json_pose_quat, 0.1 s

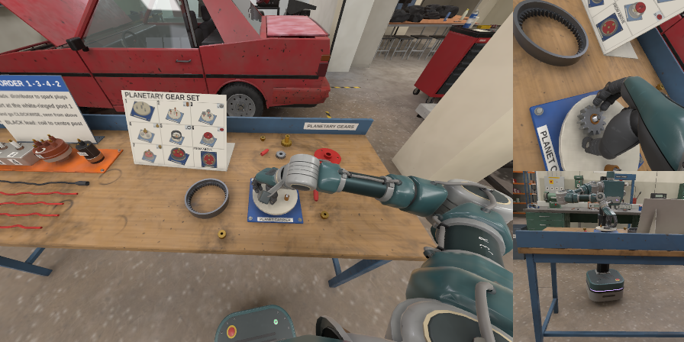R 455 -100 895, 0 0 -100, 86 51 0, 52, tips 15 13 124, 24 80 125, 6 80 125, -10 42 57, -22 41 52. Base. Head -9 48. Camera 131 -17 1391, 66 -11 -74, -16 -99 0
{"arm": {"position": [0.455, -0.100, 0.895], "rotation": [0.001, -0.497, -0.867, -0.001], "gripper": 0.052, "thumb": [0.015, 0.013, 0.124], "index": [0.024, 0.080, 0.125], "middle": [0.006, 0.080, 0.125], "ring": [-0.010, 0.042, 0.057], "little": [-0.022, 0.041, 0.052]}, "base": [0.000, 0.000, 0.000], "head": [-0.165, 0.837]}

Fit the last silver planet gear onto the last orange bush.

{"arm": {"position": [0.455, -0.100, 0.896], "rotation": [0.001, -0.498, -0.867, -0.001], "gripper": 0.054, "thumb": [0.015, 0.012, 0.124], "index": [0.024, 0.081, 0.125], "middle": [0.006, 0.082, 0.125], "ring": [-0.010, 0.041, 0.063], "little": [-0.021, 0.040, 0.057]}}
